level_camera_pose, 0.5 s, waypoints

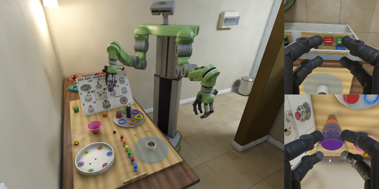R -233 448 1023, -18 98 -9, 45 0 -89, 27, tips 18 -21 146, 18 22 146, -18 22 146, -18 -21 146. L 344 527 760, 0 100 0, 42 0 -91, 26, tips 19 21 146, 18 -21 146, -18 -21 146, -18 22 146. Base. Camera 719, -1 46 89, 100 1 0
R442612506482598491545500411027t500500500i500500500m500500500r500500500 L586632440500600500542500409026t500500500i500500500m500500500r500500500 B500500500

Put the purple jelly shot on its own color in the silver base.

R480628503483598490550500413012t500509497i500488496m500488496r500512496 Lt500501500
